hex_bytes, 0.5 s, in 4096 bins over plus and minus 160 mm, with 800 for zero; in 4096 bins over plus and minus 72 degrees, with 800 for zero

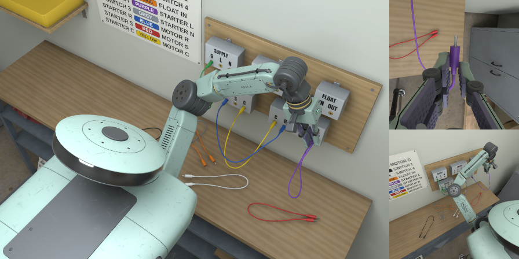R 321 985 775, 38 92 -12, 77 -38 -50, 11. Base. Camera 1410, -1 77 64, 100 1 0

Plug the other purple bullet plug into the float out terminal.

BA878F90C8387F27F4FFF800800800
